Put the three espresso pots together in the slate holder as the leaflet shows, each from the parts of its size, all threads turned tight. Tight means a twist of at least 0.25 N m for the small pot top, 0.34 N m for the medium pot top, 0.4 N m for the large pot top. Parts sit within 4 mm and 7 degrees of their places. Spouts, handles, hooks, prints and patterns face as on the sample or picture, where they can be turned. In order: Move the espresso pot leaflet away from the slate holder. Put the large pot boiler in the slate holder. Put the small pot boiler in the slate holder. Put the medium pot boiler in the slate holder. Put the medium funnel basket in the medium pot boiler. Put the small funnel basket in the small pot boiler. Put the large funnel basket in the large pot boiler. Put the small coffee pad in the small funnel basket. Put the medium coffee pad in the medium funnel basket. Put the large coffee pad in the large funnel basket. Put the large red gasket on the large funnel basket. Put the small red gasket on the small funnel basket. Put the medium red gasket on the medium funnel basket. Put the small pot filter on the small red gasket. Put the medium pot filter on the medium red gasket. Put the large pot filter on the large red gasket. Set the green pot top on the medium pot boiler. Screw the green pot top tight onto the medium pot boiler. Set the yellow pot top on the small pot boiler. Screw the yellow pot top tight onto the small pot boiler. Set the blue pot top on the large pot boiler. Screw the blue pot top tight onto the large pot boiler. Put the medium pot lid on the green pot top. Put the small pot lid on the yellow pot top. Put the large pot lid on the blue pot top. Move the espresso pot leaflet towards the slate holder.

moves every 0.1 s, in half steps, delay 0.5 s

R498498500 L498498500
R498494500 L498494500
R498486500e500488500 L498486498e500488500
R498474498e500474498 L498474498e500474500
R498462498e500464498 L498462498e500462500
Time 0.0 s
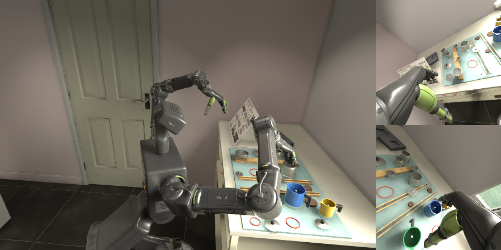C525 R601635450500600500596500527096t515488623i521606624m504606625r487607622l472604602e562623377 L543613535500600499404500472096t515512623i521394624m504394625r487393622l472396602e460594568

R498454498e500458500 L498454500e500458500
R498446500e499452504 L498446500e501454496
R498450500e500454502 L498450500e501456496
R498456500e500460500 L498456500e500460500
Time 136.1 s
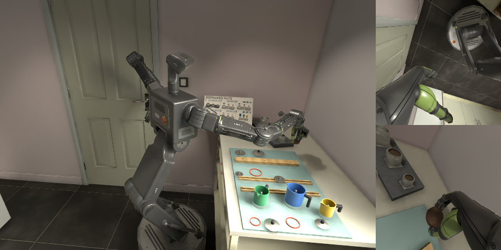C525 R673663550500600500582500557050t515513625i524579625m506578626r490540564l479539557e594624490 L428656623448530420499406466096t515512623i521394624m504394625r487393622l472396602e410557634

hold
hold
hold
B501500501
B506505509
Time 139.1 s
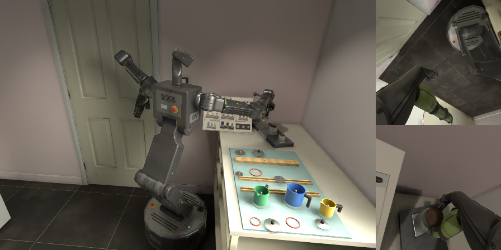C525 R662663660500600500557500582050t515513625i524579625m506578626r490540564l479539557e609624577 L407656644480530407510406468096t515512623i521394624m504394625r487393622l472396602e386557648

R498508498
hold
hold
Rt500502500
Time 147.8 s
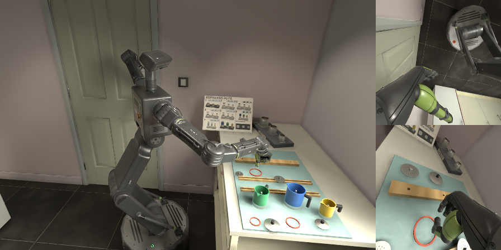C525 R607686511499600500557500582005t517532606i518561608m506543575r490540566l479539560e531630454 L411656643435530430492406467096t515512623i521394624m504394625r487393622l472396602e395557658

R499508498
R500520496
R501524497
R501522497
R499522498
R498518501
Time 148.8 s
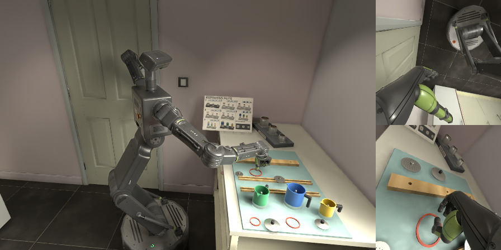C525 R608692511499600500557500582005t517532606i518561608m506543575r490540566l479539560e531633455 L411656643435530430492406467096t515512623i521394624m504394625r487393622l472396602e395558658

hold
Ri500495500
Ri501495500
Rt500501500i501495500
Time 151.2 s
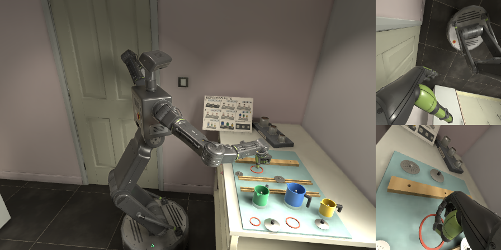C525 R608687511500600500557500582000t518538606i519552608m506544565r490541558l479541553e531630454 L411656643435530430492406467096t515512623i521394624m504394625r487393622l472396602e395558657

R501498502
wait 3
R511490506500506500500
R526482514500512500500
R546470523500518500500
R562460529500524500500
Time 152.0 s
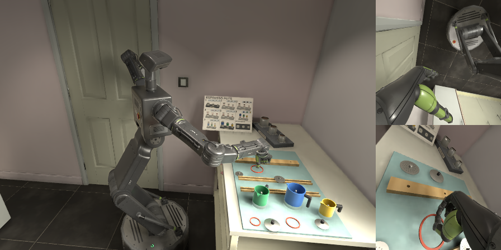C525 R608687511499600500557500582000t518538606i519552608m506544565r490542558l478541552e531630454 L411656643435530430492406467096t515512623i521394624m504394625r487393622l472396602e395558657

R571454535499528498500
R575452538499530498500
R577450537500532500500
R576450535500532500500
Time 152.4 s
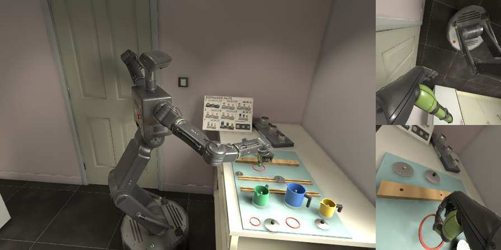C525 R614684514499600500564500577000t518538606i519552608m506544565r490542558l478541552e535630459 L411656643435530430492406467096t515512623i521394624m504394625r487393622l472396602e395558657

R571454533499530498500
R563458530499526498500
R548466522499520498500
R531476514499514498500
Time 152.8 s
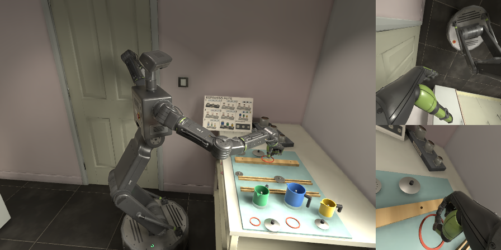C525 R631674522499600500580501560000t518538606i519552608m506544565r490542558l478541552e545629473 L411656643435530430492406467096t515512623i521394624m504394625r487393622l472396602e395558657

R514488507
hold
hold
hold
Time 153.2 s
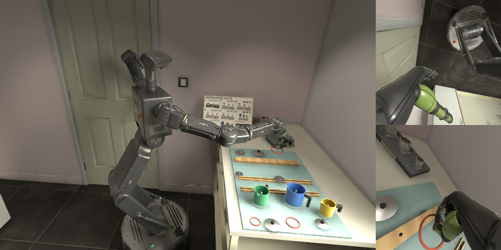C525 R644665528499600500590501544000t518538606i519552608m506544565r490542558l478541552e553623491 L411656644435530430493406467096t515512623i521394624m504394625r487393622l472396602e395557657

hold
R499498498
B503500504
B509500514
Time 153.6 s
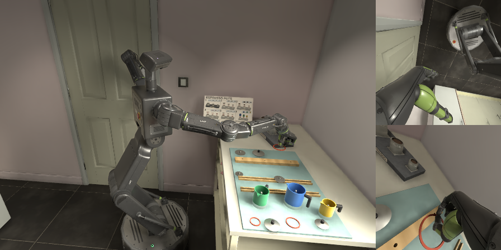C525 R646664529500600500591500541000t518538606i519552608m506544565r490542558l478541552e554621494 L411656643435530430492406467096t515512623i521394624m504394625r487393622l472396602e395557657

B518500528
B527501541
B535502553
B541502562
B545502568
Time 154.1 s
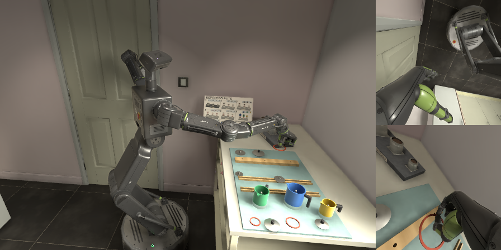C525 R647664531500600500591500542000t518538606i519552608m506544565r490542558l478541552e556621497 L411656643436530430493406467096t515512623i521394624m504394625r487393622l472396602e395558657

B546503571
B546504571
B544503569
B540502563
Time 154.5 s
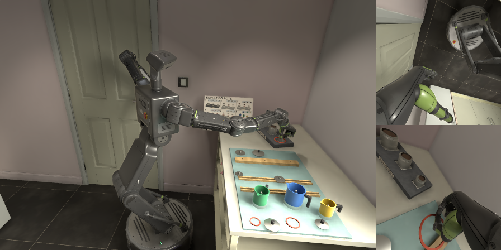C525 R660664565500600500584500554000t518538606i519552608m506544565r490542558l478541552e577621522 L410656644446530421497406466096t515512623i521394624m504394625r487393622l472396602e392558655

B534502553
B527501542
B519501529
B509500515
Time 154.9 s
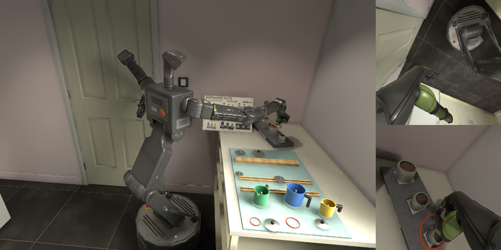C525 R670664622500600500570500571000t518538606i519552608m506544565r490542558l478541552e598621561 L409656645464530412505406466096t515512623i521394624m504394625r487393622l472396602e389557652

hold
hold
hold
hold
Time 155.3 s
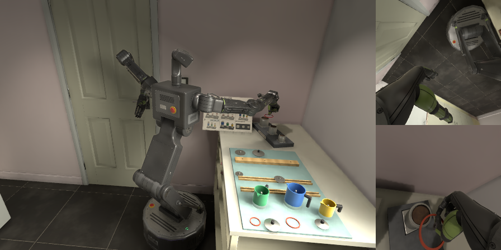C525 R669664663500600500559501581000t518538606i519552608m506544565r490542558l478541552e606621587 L408656645478530407510406468096t515512623i521394624m504394625r487393622l472396602e387557649

hold
hold
hold
hold
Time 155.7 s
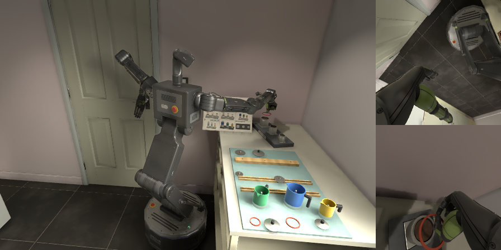C525 R668663665500600500558500582000t518538606i519552608m506544565r490542558l478541552e607621588 L407656644479530407510406467096t515512623i521394624m504394625r487393622l472396602e387557648

hold
R498500498
R496514504
R491528505
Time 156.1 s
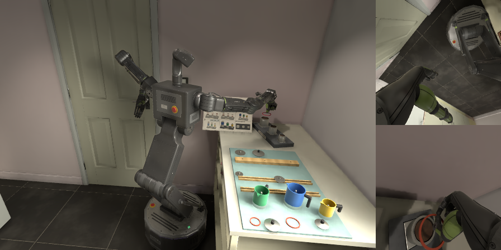C525 R669664666500600500557500582000t518538606i519552608m506544565r490542558l478541552e606621589 L408656645479529407510406468096t515512623i521394624m504394625r487393622l472396602e387558649

R494530503
R496524502
R496520498
R498516498
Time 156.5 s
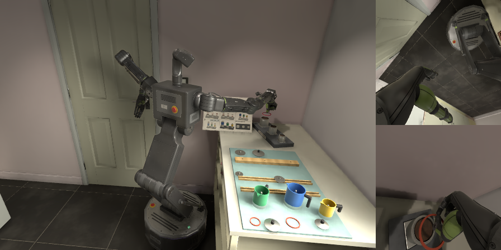C525 R669664666500600500558500582000t518538606i519552608m506544565r490542558l478541552e606622589 L408656645479530407510406468096t515512623i521394624m504394625r487393622l472396602e387557649

R500508498
hold
R498498498
R498498498
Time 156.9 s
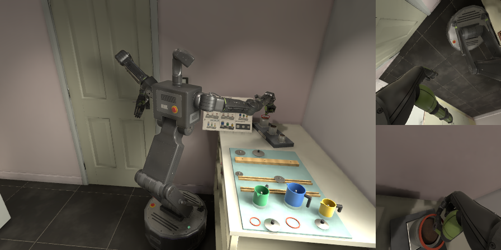C525 R667671667500600500557500582000t518538606i519552608m506544565r490542558l478541552e606625589 L408656645479530407510406468096t515512623i521394624m504394625r487393622l472396602e387557649

hold
hold
hold
R498496496
